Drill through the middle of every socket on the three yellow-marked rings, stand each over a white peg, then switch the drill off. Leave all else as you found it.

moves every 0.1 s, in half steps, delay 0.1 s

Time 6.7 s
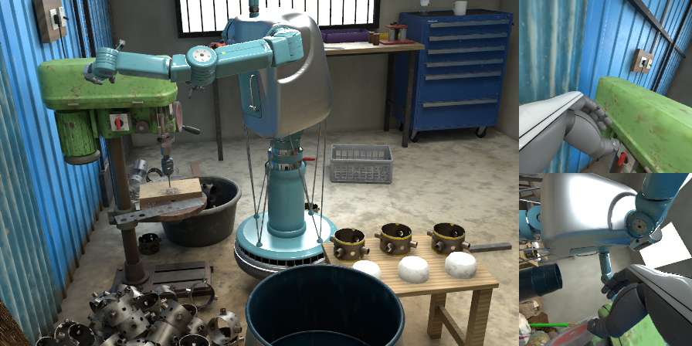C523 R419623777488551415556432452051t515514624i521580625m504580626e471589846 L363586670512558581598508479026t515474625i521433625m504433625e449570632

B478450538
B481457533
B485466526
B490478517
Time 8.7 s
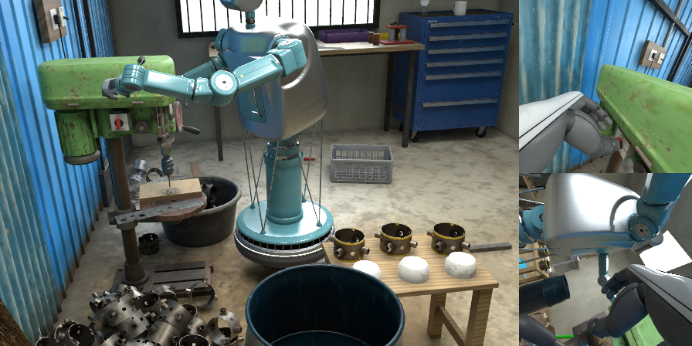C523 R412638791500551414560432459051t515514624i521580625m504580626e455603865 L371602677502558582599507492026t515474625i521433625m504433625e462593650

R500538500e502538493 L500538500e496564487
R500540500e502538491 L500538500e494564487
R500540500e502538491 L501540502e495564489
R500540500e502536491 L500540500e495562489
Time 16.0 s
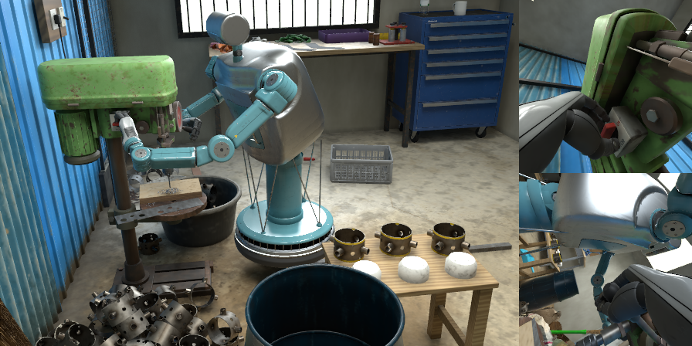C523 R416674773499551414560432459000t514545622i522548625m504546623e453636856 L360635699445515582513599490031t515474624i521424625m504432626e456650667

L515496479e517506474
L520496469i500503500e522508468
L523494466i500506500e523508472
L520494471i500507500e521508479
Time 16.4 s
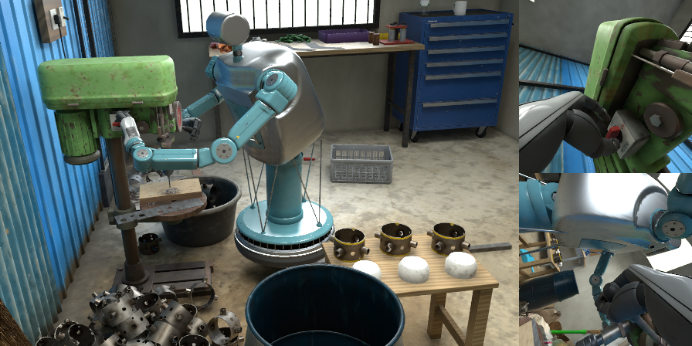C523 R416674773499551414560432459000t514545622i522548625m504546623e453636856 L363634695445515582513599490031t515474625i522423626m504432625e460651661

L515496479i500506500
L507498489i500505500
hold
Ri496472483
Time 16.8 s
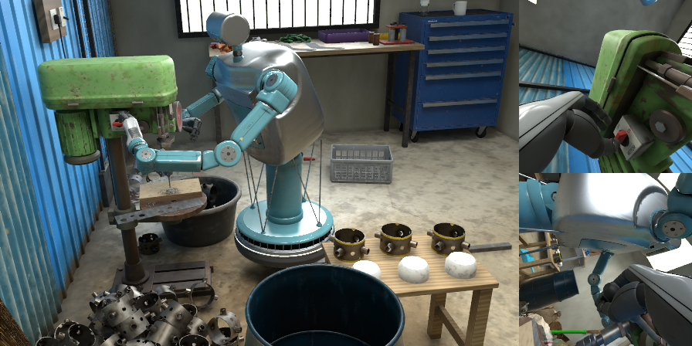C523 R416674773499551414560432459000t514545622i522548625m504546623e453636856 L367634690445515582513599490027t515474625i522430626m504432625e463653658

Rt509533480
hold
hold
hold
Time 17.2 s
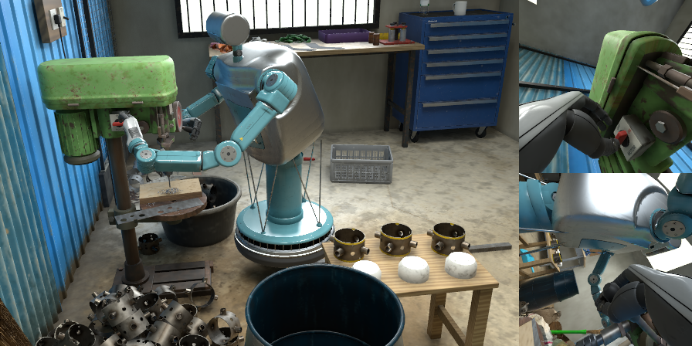C523 R416674773499551414560432459000t514545622i521548625m504546623e453636856 L367634690445515582513599490026t515474625i522433626m504432625e463653658

hold
hold
hold
hold
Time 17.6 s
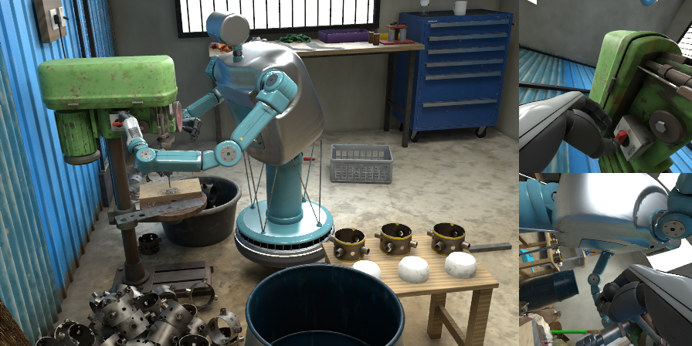C523 R416674773499551414560432459000t514545622i521548625m504546623e453636856 L367633690445515582513599490026t515474625i522433626m504432625e463653658

hold
hold
hold
hold
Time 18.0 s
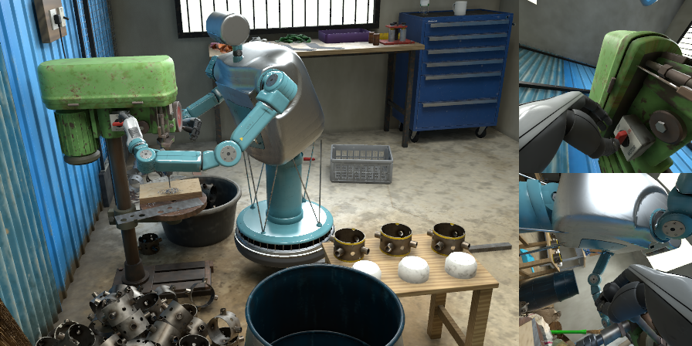C523 R416674773499551414560432459000t514545622i521548625m504546623e453636856 L367633690445515582513599490026t515474625i522433626m504432625e463653658

hold
hold
hold
hold
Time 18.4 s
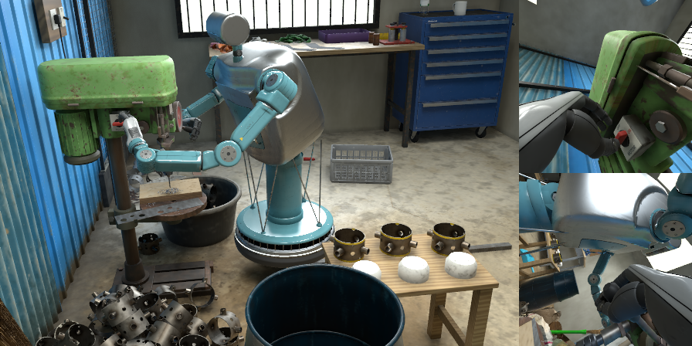C523 R416674773499551414560432459000t514545622i521548625m504546623e453636856 L367633690445515582513599490026t515474625i522433626m504432625e463653658

hold
hold
hold
Ri496471483
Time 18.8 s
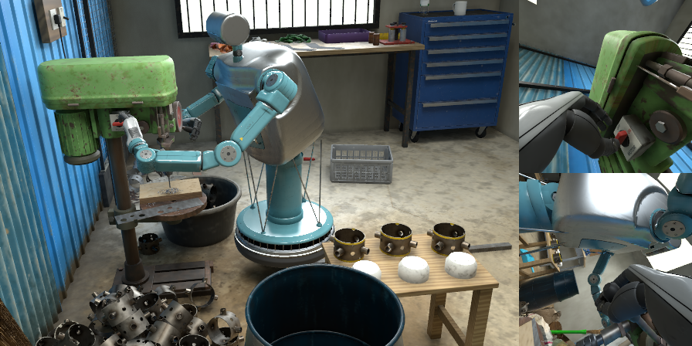C523 R416674773499551414560432459000t514545622i521548625m504546623e453636856 L367634690445515582513599490026t515474625i522433626m504432625e463653658

hold
Rt510532481
Ri496470482
hold
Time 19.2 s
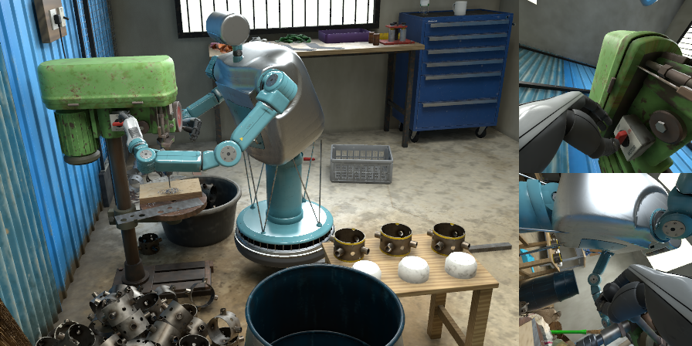C523 R416674772499551414560432459000t515545622i522549625m504546623e453636856 L367634690445515582513599490026t515474625i522433626m504432625e463653658

hold
Rt509533481
hold
hold
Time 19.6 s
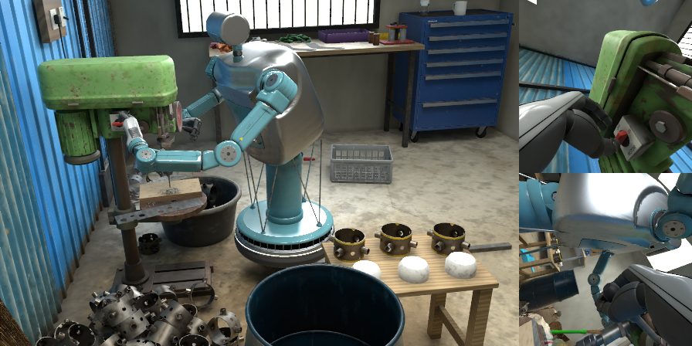C523 R416674772498551414560432459000t515545622i521549625m504545623e453636856 L367634690445515582513599490026t515474625i522433626m504432625e463653658

hold
hold
hold
hold
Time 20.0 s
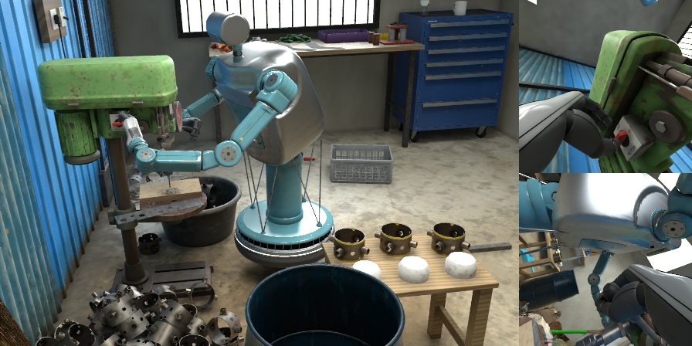C523 R416674772498551414560432459000t515544622i521549625m504545623e453636856 L367634690445515582513599490026t515474625i522433626m504432625e463653658

hold
hold
hold
Rt510533481
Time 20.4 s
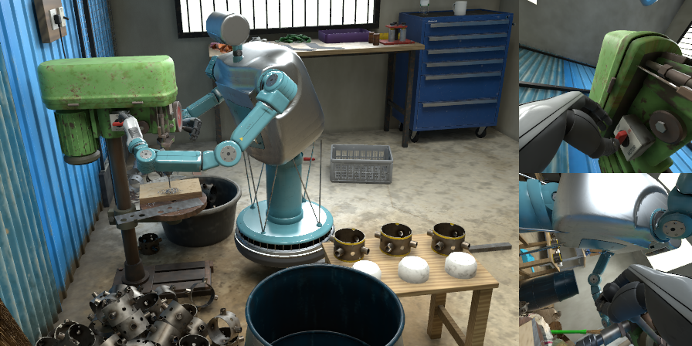C523 R416674772498551414560432459000t515544622i521548625m504545623e453636856 L367634690445515582513599490026t515474625i522433626m504432625e463653658

hold
hold
hold
hold
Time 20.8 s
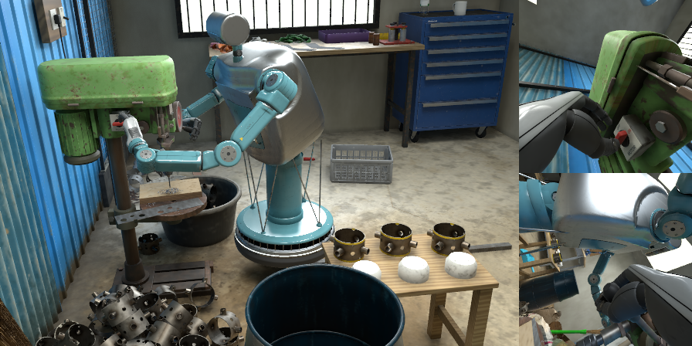C523 R416674772498551414560432459000t515544622i521548625m504545623e453636856 L367634690445515582513599490026t515474625i522433626m504432625e463653658

hold
hold
hold
hold
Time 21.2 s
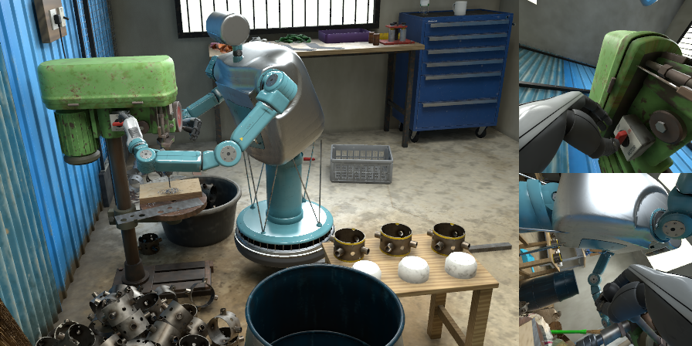C523 R416674772498551414560432459000t515544622i521548625m504545623e453636856 L367634690445515582513599490026t515474625i522433626m504432625e463653658

hold
Ri496470481
hold
hold
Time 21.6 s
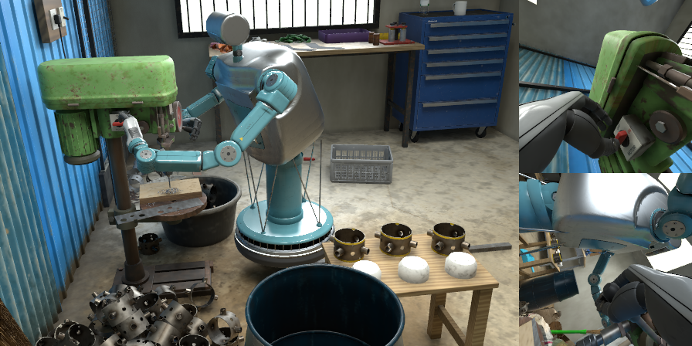C523 R416674772498551414560432459000t515544622i521548625m504545623e453636856 L367634690445515582513599490026t515474625i522433626m504432625e463653658

hold
hold
hold
hold
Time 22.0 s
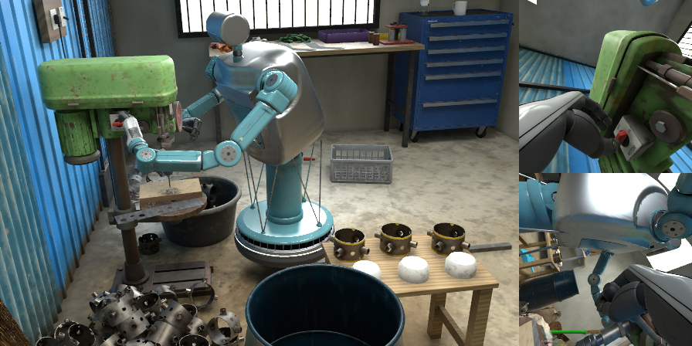C523 R416674773499551414560432459000t515545622i521548625m504545623e453636856 L367634690445515582513599490026t515474625i522433626m504432625e463653658

hold
hold
hold
hold
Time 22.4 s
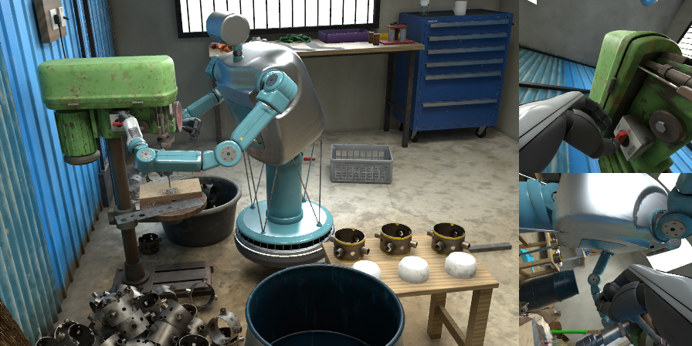C523 R416674773499551414560432459000t515545622i521548625m504545623e453636856 L367634690445515582513599490026t515474625i522433626m504432625e463653658

hold
hold
Ri496470481
L499506498498498499500t500495500i500505500m500505500
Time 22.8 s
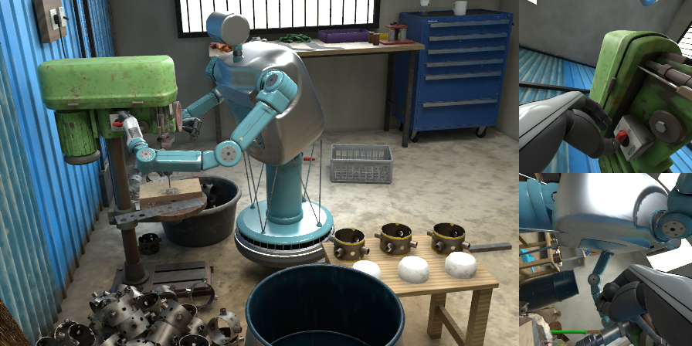C523 R416674773499551414560432459000t515545622i521548625m504545623e453636856 L367634690445515582513599490026t515474625i522433626m504432625e463653658

L500516492491496498500
L502532480482492497500t500499500i500502500m500501500
L506552465469488493500t500493498i499505498m500502499
Rt511532481 L509570445459482489500t500499500i500501500m500501500
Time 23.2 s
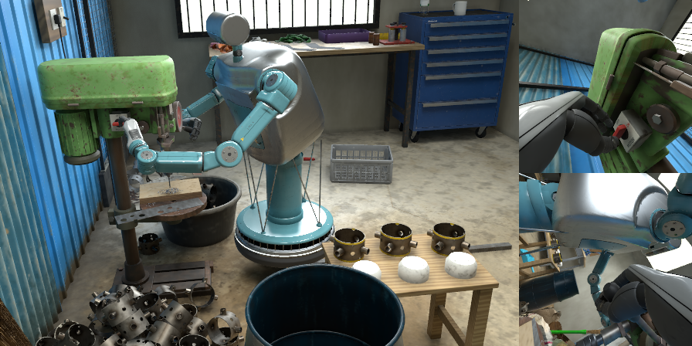C523 R416674773499551414560432459000t515545622i521548625m504545623e453636856 L367637688443521579515598484018t515470625i522437626m504436625e464653656

L512578428452476487500
L518572415452470485500e564498435
L522558401457464484500
L526540394466460483500
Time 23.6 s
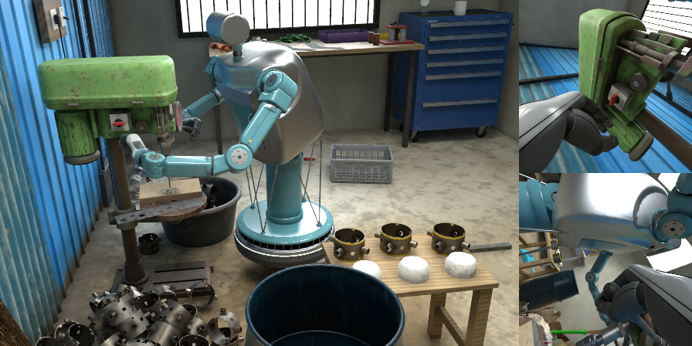C523 R416674773499551414560432459000t515545622i521548625m504545623e453636856 L369654673434550556528586457016t515469625i521438626m504437625e474654645

L534524390474456483500
L541508387483454484500e585474437
L550496389492452486500e589462435
L552492401499454490500e585454443
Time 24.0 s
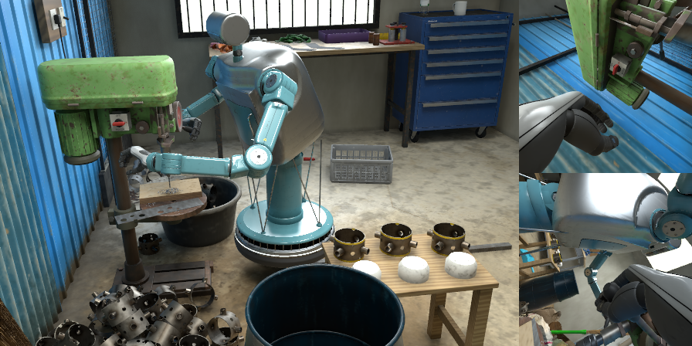C523 R416674773499551414560432459000t515545622i521548625m504545623e453636856 L376660647429567522553572454016t515469625i522438626m504437625e492650632

Ri496469481 L546492423504460493500e572452453
L542492439507468494500
L541492448509472495500e551466476
L545492449511470497500e553504503
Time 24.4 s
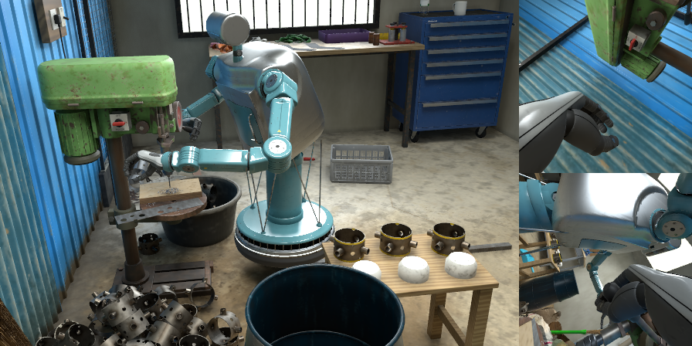C523 R416674773499551414560432459000t515545622i521549625m504545623e453636856 L386659629430572502569568473016t515469625i522438626m504437625e507640621

L555496446515466495500e556540527
L561498440517460495500e556554540
L574502434521454494500e559560551
L591508429525448494500
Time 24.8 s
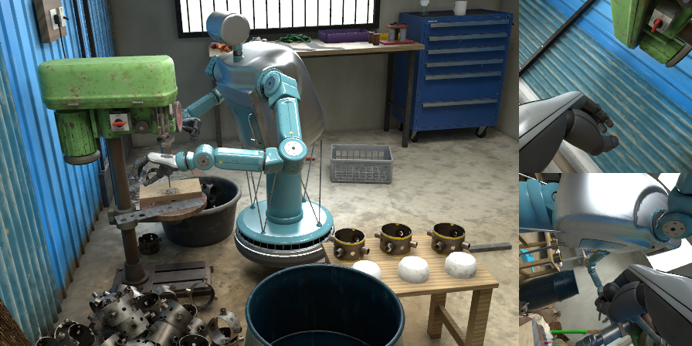C523 R416674772498551414560432459000t515545622i521549625m504545623e453636856 L398658617433574493574567498016t515469625i522438626m504437625e519645625

L604516431529444493500
L611524437532442495500
Ri496468480 L615532444534440494500
L615538453533440492500
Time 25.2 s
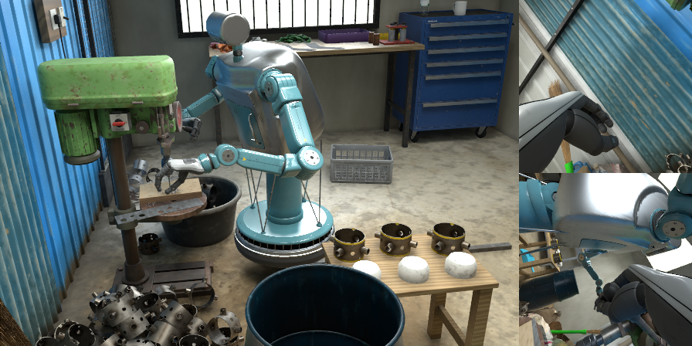C523 R416674772498551414560432459000t515545622i521549625m504545623e453636856 L419661602441579484569560540016t515469625i522438626m504437625e532657638

L616542463533442492500
L616546469534442494500
L616550475531442493500
L616554482529442491500
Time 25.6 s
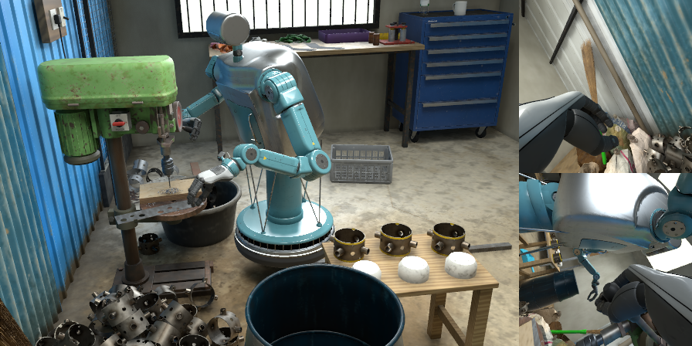C523 R416674772498551414560432459000t515544622i521549625m504545623e453636856 L444669593451585481546543578016t515469625i522438626m504437625e539665654

L616554490529440491500
L618554496529440491500
L618552502524440489500
L617552506521440487500
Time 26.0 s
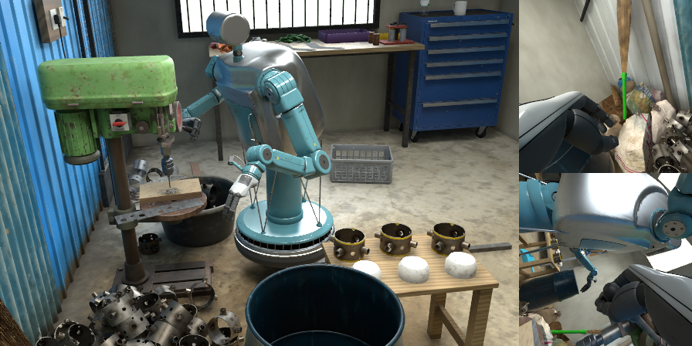C523 R416674773498551414560432459000t515545622i521549625m504545623e453636856 L470680590464591481509524597016t515469625i522438626m504437625e540670668

L617550513519440488500
L617548519519440486500e492510544
L616542525516438483500e514498527
L617538529511438482500e520494523
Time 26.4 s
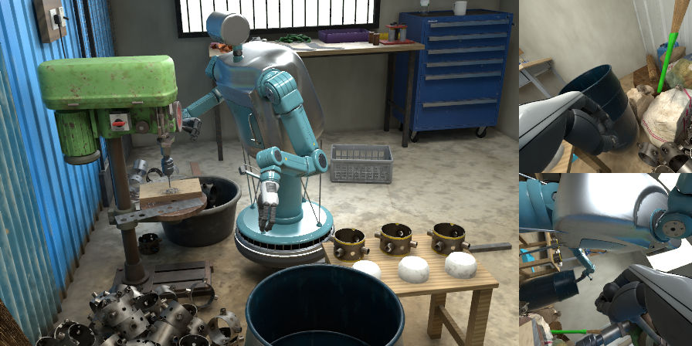C523 R416674773498551414560432459000t515544622i521549625m504545623e453636856 L493689592478596481472513595016t515469625i522438626m504437625e539672679

L619532533508440479500e523490520
L616528538506440477500e531486512
L613520543501440475500e525488513
L611514548498442471500e508496520
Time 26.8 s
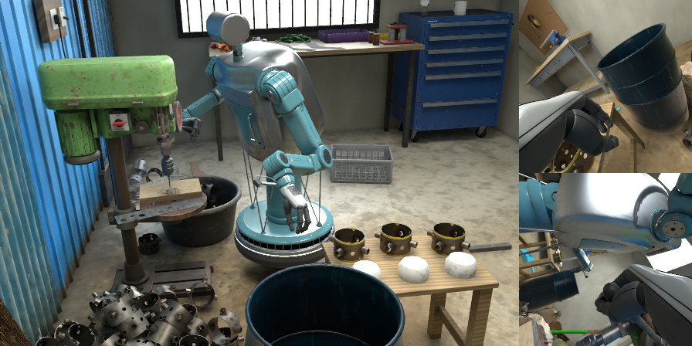C523 R416674773498551414560432459000t515544622i521549625m504545623e453636856 L522696598502598482431515571016t515469625i522438626m504437625e545670683

L600506549497446470500e498502521
L587502545496454472500e495502518
L560502534498466480500e495502512
L536504523500480487500e497500505
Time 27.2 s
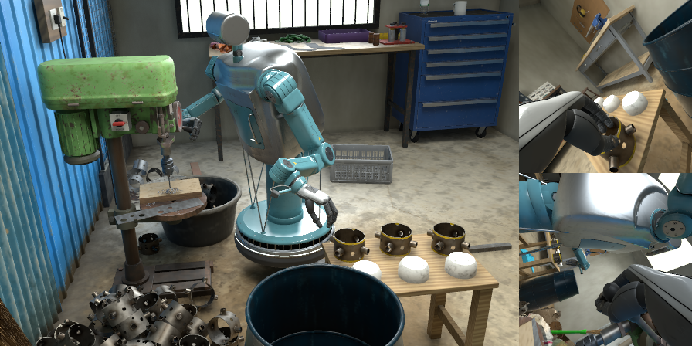C523 R416674772498551414560432459000t515544622i521549625m504545623e453636856 L545697608529594483414533540016t515469625i522438626m504437625e547669688

L518502511500490494500
L508502506501494496500
hold
Rt512532482
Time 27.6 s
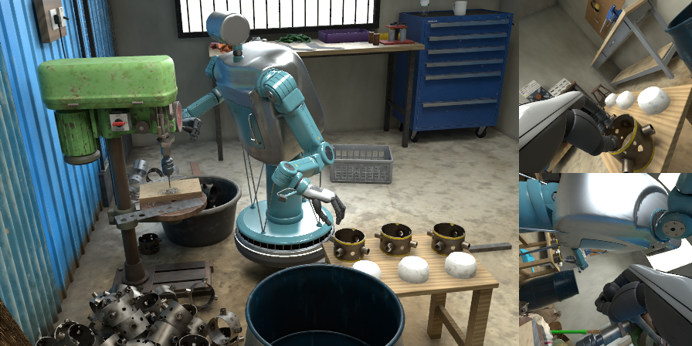C523 R416674773498551414560432459000t515544622i521548625m504545623e453636856 L551697611536592486413539530016t515469625i522438626m504437625e547669689

hold
hold
hold
hold
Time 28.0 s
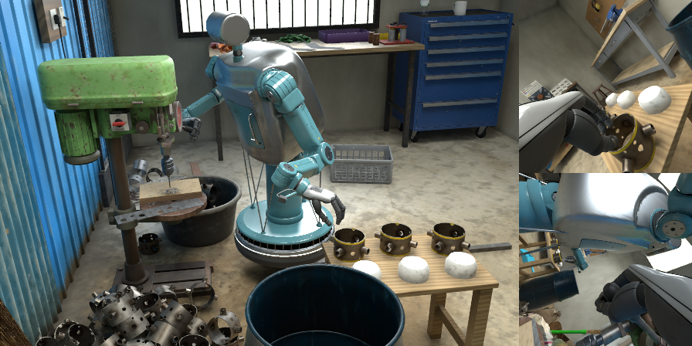C523 R416674773498551414560432459000t515544623i521548625m504545623e453636856 L551697611537592487413539530016t515469625i522438626m504437625e546669689

hold
hold
hold
hold
